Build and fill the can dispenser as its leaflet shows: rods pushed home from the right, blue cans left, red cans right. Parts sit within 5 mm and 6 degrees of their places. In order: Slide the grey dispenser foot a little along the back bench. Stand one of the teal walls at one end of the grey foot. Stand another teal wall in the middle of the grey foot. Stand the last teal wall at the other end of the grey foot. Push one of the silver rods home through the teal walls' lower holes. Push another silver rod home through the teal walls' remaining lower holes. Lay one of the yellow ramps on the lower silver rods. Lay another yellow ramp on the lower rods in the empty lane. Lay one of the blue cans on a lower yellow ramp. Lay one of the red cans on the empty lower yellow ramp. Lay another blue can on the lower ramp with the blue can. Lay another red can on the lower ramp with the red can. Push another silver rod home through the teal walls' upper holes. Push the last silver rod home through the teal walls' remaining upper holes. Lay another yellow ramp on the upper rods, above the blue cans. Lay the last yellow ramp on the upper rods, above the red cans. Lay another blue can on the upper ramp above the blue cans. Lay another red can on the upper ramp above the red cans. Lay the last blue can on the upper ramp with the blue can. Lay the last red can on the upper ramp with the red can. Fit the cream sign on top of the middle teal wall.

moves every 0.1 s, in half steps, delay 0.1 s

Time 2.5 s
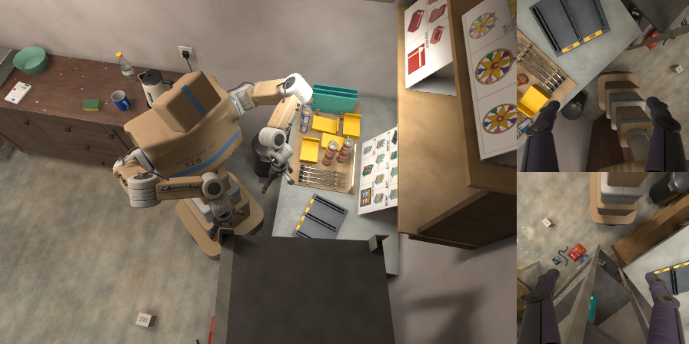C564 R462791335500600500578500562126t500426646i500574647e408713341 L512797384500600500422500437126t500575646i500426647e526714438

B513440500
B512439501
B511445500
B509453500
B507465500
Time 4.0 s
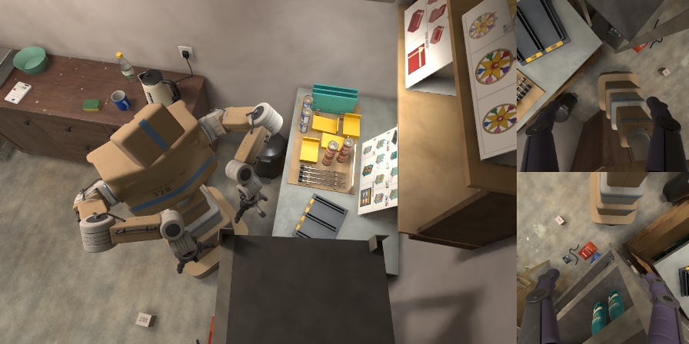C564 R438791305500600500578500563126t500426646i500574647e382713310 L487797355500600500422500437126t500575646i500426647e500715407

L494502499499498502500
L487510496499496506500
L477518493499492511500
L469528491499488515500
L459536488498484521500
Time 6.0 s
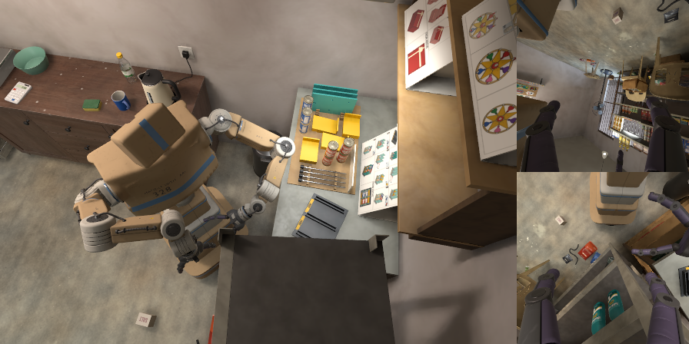C564 R438791306500600500578500563126t500426646i500574647e382713310 L449829338422544456559531426126t500575646i500426647e519788420

L541552507548432555500e474566583
L547556514546436552500e472554582
L550560525544440547500e471542580
L551560532543442544500e471532575
L551558537538446541500e471522571
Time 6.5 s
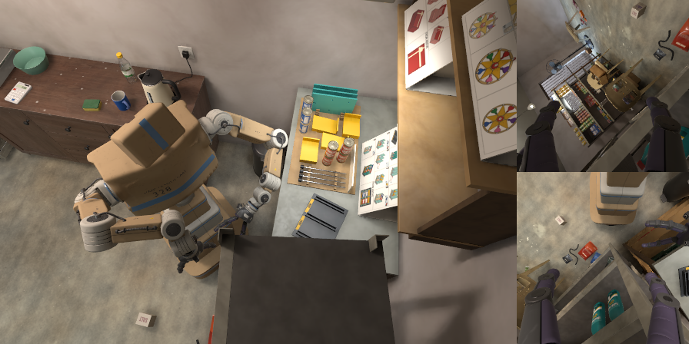C564 R438791306500600500578500563126t500426646i500574647e382713310 L462844341438535430558580489126t500575646i500426647e512804442

L549556540533452537500e475516563
L542550541530458530500e478508554
L536544540527462527500e481504547
L531534536521470520500e484502537
L524530532517474515500
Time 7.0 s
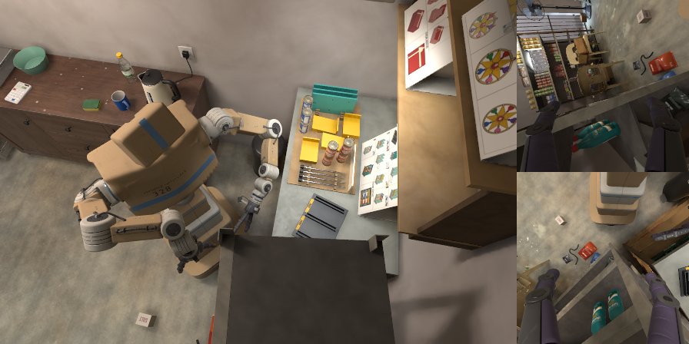C564 R438791306500600500578500563126t500426646i500574647e382713310 L474857351457541420528591531126t500575646i500426647e506807458

L517520524512480513500
L510512516507488508500
hold
L498500504502498501500
hold
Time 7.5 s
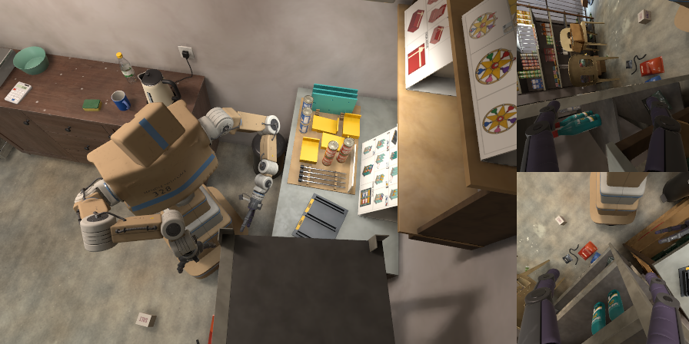C564 R438791306500600500578500563126t500426646i500574647e382713310 L478862355463544418516590541126t500575646i500426647e504807464

hold
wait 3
L496494500
L494494499
hold
hold
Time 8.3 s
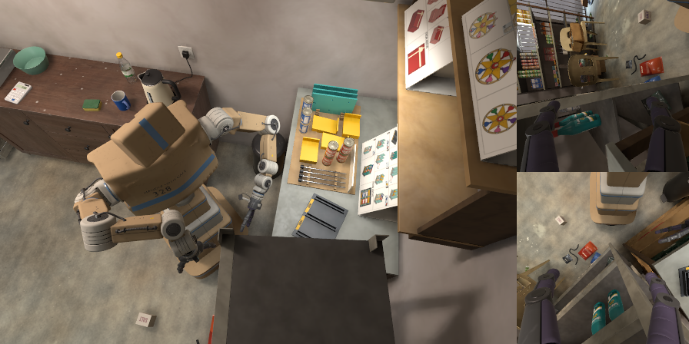C564 R438791306500600500578500563126t500426646i500574647e382713310 L478862355463544418515590541126t500575646i500426647e504807464

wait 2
R497504501
R500516504503498499500
R502528510508496497500
R504540513511494496500e505536467
R505552516512492495500e506548461
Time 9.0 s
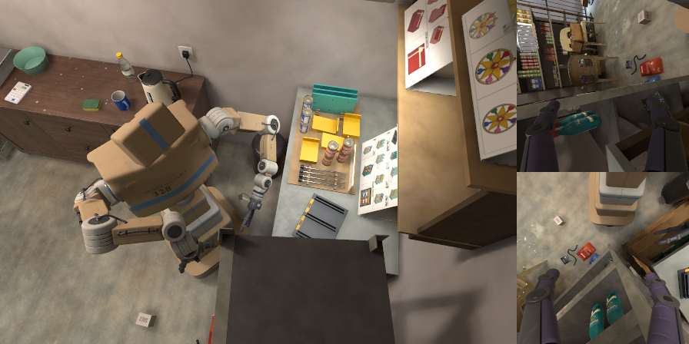C564 R438795307500600503577498564126t500426646i500574647e382716308 L478862355463544418515590541126t500575646i500426647e504807464

R507564521513492491500e504558455
R510570530516494490500e502568452
R509574536520496487500e499580448
R510578538521498484500e493592447
R510578543522500482500e487606449
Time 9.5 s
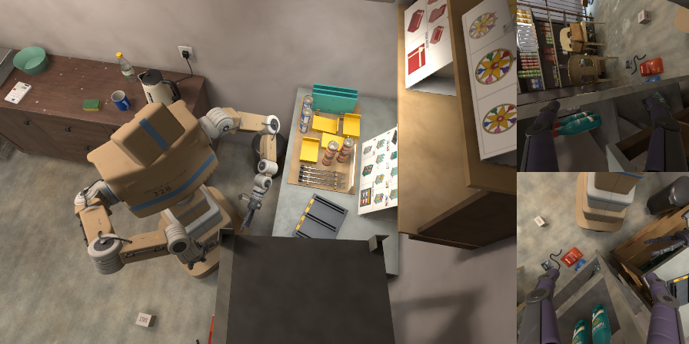C564 R442812313507598516573484567126t500426646i500574647e383731296 L478862355463544418516590541126t500575646i500426647e504807464

R510576543523506480500e479610453
R508574542522512478500e469618460
R505572538522518478500e462626468
R501568530521524479500e453626479
R495568520519530480500e439628487
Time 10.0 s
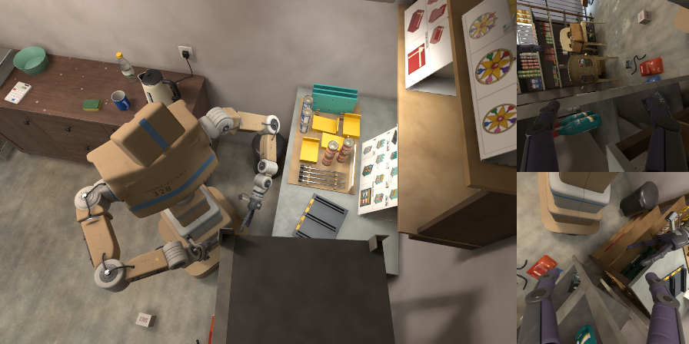C564 R445832325525591534572459556126t500426646i500574647e377761285 L477862355463544418516590541126t500575646i500426647e504806464

R487564507515536483500e427628499
R479564496512540486500e421618510
R468566484509544491500e414608520
R456564476504546496500e412592528
R444566470500546500500e409580535
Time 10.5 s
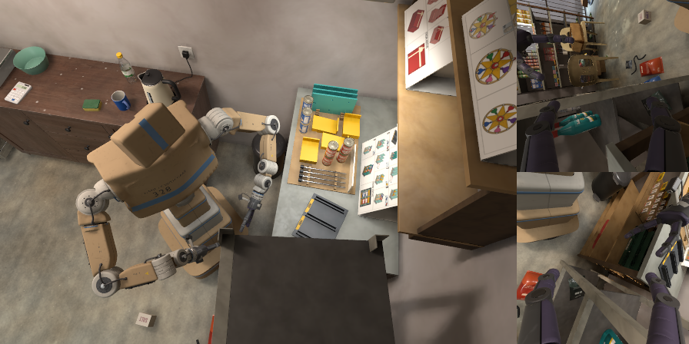C564 R443850326548581533579444524126t500426646i500574647e358792285 L477862355463544418515590541126t500575646i500426647e504807464

R431568463498546504500e406570540
R421564461496544507500e410554542
R414560462492542512500e414542542
R412550465489536513500e425530538
R409546468488532514500e429522538
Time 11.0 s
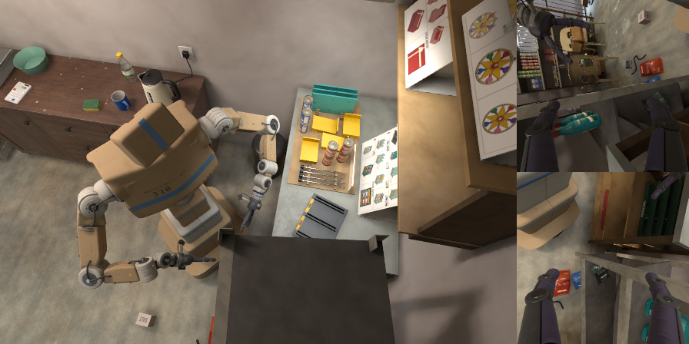C564 R425868315553584511585448492126t500426646i500574647e334809295 L477862355463544418516590541126t500575646i500426647e504807464

R415536473490528515500e439512532
R422528477490524515500e450508529
R431522481491520513500e454506524
R444516487493516510500e466502519
R458510490494512508500e476500513
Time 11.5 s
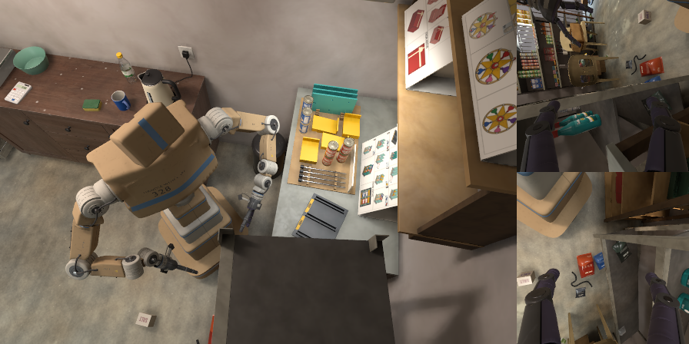C564 R403877307542590492587457476126t500426646i500574647e319812304 L477862355463544418516590541126t500575646i500426647e504807464

R474506494496506504500
R487502498
hold
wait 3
R499496502
hold
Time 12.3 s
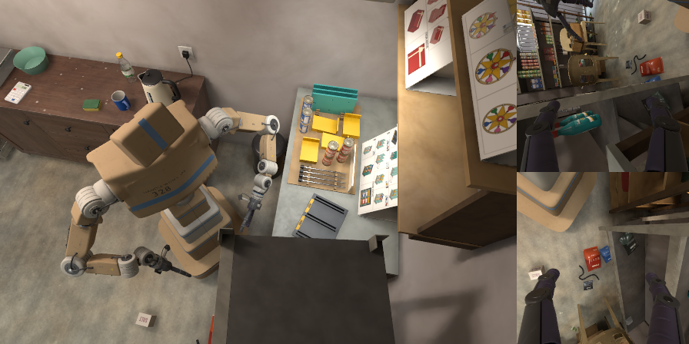C564 R397879306538592487587460472126t500426646i500574647e314811306 L477862355463544418516590541126t500575646i500426647e504807464

R497496501
hold
hold
R500498500502508496500t500502500i500498500 L504488502501492503500
R499498497506516492500t500512500i500488500 L507480504499484506500
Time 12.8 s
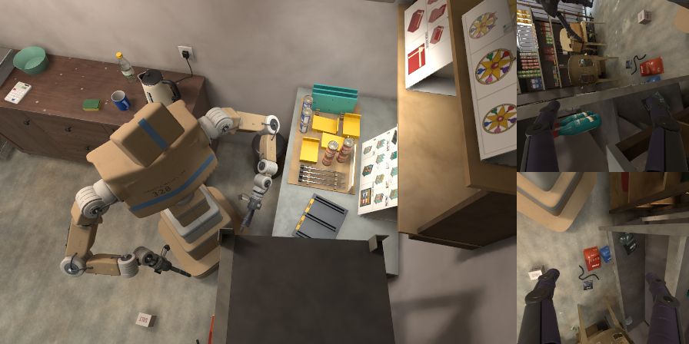C564 R397879306538592487587460472126t500426646i500574647e314811306 L477861355464544418515590541126t500575646i500426647e504807464

R497498496509522487500t500512500 L511472505497476510500
R498498495512526481500t500510499i500490499 L515470505498470513500
R496496494511530479500t500507499i500490499 L521470504496468516500
R497496492511532479500t500506500i500489500 L525472504493468519500
R497496492513532479500t500505500i500488500 L530476504492468521500
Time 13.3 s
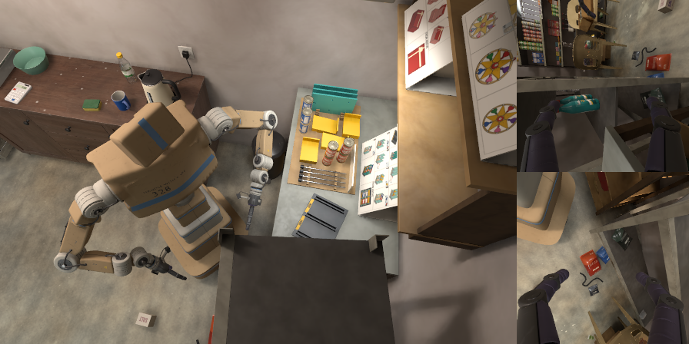C564 R397879304547587485572452449098t500442646i500556646e307810310 L482855356479539410495591541126t500575646i500426647e502805470

R499498493513530479500t500506500i500487500 L530480504491470522500
R499498493511530479500t500507500i500488500 L532482503489472521500
R498498495511530479500t500508500i500488500 L534484504488472523500
R498498495513530479500t500508500i500488500 L535486502490472524500
R499498493513530479500t500508500i500488500 L537488503490474524500
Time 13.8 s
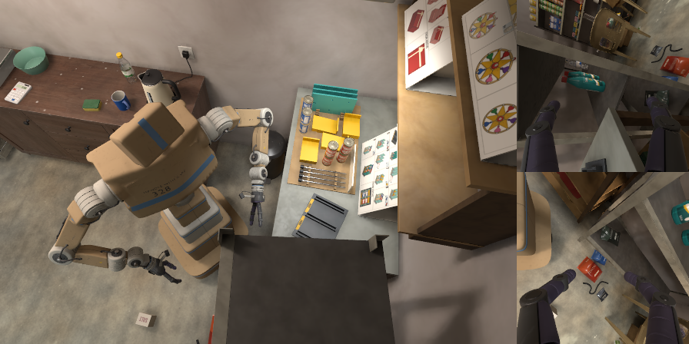C564 R397879302558579480545449427069t500452646i500538647e300809316 L492850356497529404466590529126t500575646i500426647e497807475

R499498493511532479500t500508500i500495500 L539490502492474525500
R499496493511532479500t500511500i500495500 L541488503492472525500
R500498496513530479500t500512500 L541488503492472525500
R500498496512530481500t500502500i500494499 L542488501492472525500
R498498495512532481500t500511498i500480495 L544488502494472526500
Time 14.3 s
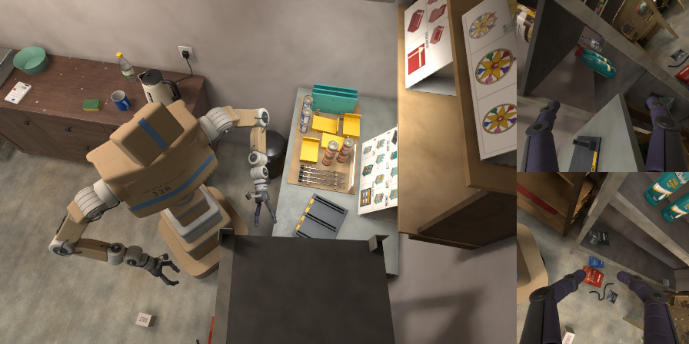C564 R397878300565571472513453412044t500468646i500528647e297811324 L503847357514524404441580511126t500575646i500426647e492809476

R498498495513530479500t500504499i500495499 L544488502495472524500
R501498494511532479500t500513497i500488496 L547488501496472525500
R501498494510530480500t500499501i500511502 L545488500497472523500
R500498496513532479500 L544488502497470523500
R498496495513532479500i500511503 L544488502496470522500
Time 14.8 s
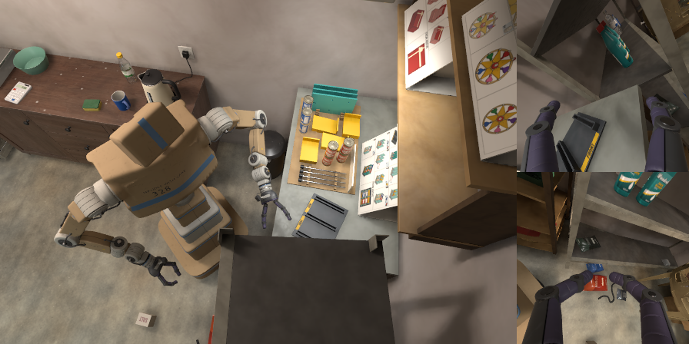C564 R398878298567563461480464409028t500475645i500520645e297815334 L516845357532525409424564491126t500575646i500426647e490812475

R500498496513532479500 L544490502496470522500
R501498494513530479500 L540492500496470522500
R500498496512530481500t500499500 L538492501497470523500
R500496496512530481500 L538492501496470522500e496516476
R500498496512528481500 L538494501496472522500e499514475
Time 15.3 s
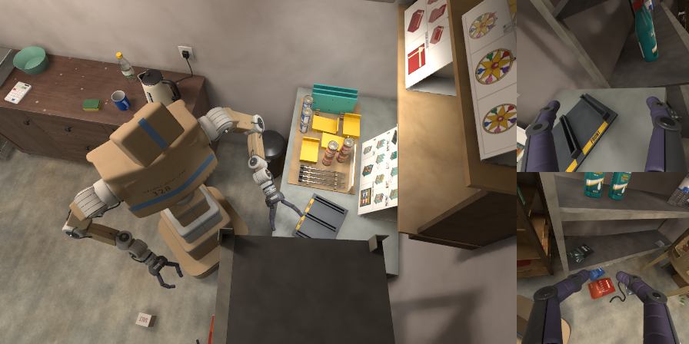C564 R398878296565556449450481415039t500472646i500528647e300820345 L527844357550531419418547467126t500575646i500426647e487817471

R500498496509526482500 L538496501495472524500
R500498496506520487500 L538496501495470524500
R499496497504514491500 L536496500495470524500
L536500500495470524500
R499498502 L536502500493472523500
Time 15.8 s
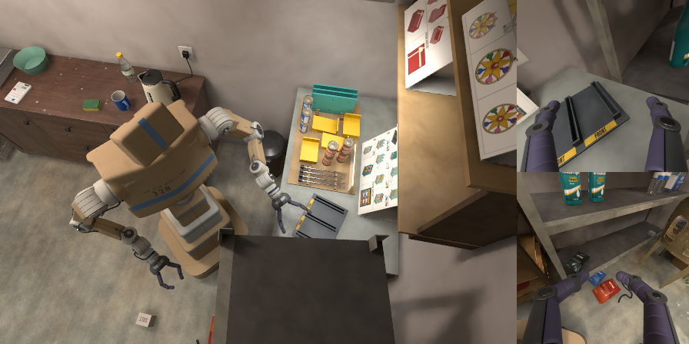C564 R398878294562552441434494425040t500471646i500528647e304823352 L538844357562539432422526444126t500575646i500426647e486822463

L536504500493472523500
L538508499496472522500
L540514500498470521500
L543518499496468521500
L541522498497470519500e504506446
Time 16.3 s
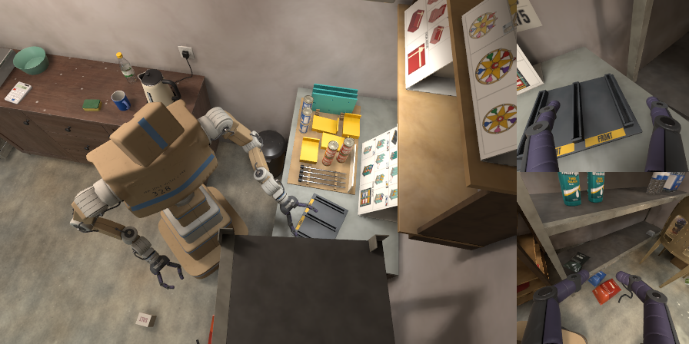C564 R398878294562552441434494425040t500471646i500528647e304823353 L549847357569550447436508424126t500575646i500426647e485826452

L538524499498474517500e508502453
L531520500499480511500
L520514501499486506500
L508506502
L502500501
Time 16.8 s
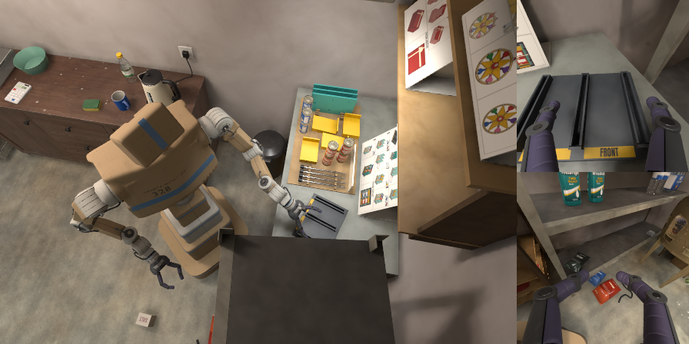C564 R398878294562552441434494425040t500471646i500528647e304823353 L557853357571557459451500413126t500575646i500426647e486827441

L499496502500500500500
hold
L501500498
L510512489
L521522481
